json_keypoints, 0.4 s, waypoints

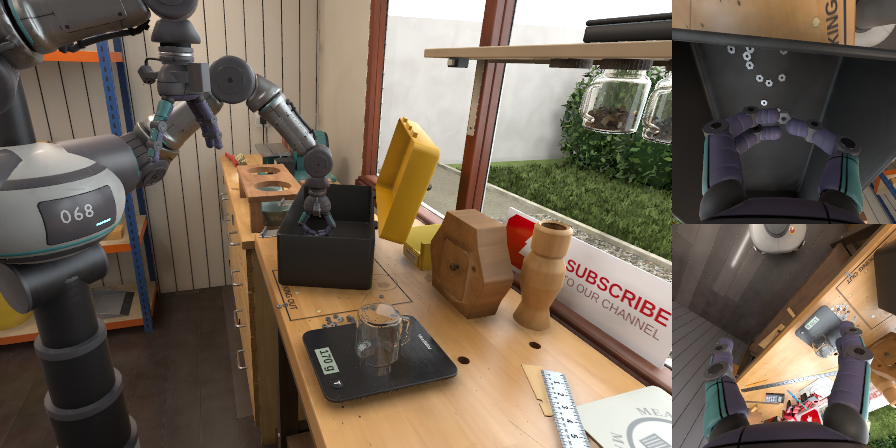R 324 23 357, 0 0 -100, 0 100 0, 83, tips 0 -50 96, 8 49 97, -8 49 97. L 309 381 100, 0 0 -100, -92 -39 0, 3, tips 0 7 83, 8 -9 85, -8 -6 84. Camera 722 -346 462, -42 83 -37, 89 46 3
{"right": {"points": [324.6, 22.8, 477.3, 324.6, -28.8, 357.3, 324.4, 74.4, 357.3], "thumb": [0.0, -49.8, 96.1], "index": [7.6, 49.0, 96.9], "middle": [-7.6, 49.0, 96.9]}, "left": {"points": [309.6, 381.0, 219.9, 298.4, 376.6, 99.9, 319.9, 385.8, 99.9], "thumb": [0.0, 7.3, 83.4], "index": [7.6, -8.6, 84.7], "middle": [-7.6, -6.1, 84.1]}}

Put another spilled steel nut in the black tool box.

{"right": {"points": [324.6, 22.7, 477.3, 324.6, -28.8, 357.2, 324.4, 74.4, 357.3]}, "left": {"points": [309.7, 380.8, 227.7, 296.8, 375.9, 107.8, 321.7, 386.0, 107.7], "thumb": [0.0, 10.3, 83.9], "index": [7.6, -9.7, 84.2], "middle": [-7.6, -9.6, 84.6]}}
